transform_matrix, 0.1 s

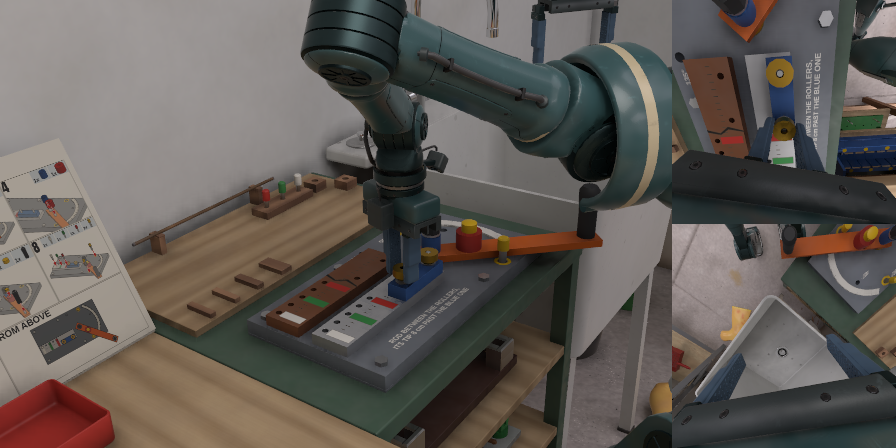R 481 2 264, 0 0 -100, 0 100 0, 110. L 235 385 57, 0 -1 -100, -94 -34 0, 27. Base. Camera -681 700 581, 88 -21 -42, -26 -97 -5
right matrix: -1.000 0.000 0.000 0.481 0.000 1.000 0.001 0.002 0.000 0.001 -1.000 0.264; gripper: 0.110
left matrix: 0.343 -0.939 0.003 0.235 -0.939 -0.343 -0.014 0.385 0.014 0.002 -1.000 0.057; gripper: 0.027
base: 0.000 0.000 0.000

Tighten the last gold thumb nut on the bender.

right matrix: -1.000 0.000 0.000 0.481 0.000 1.000 0.001 0.001 0.000 0.001 -1.000 0.264
left matrix: -0.164 -0.986 0.004 0.235 -0.986 0.164 -0.011 0.385 0.010 -0.006 -1.000 0.057; gripper: 0.000
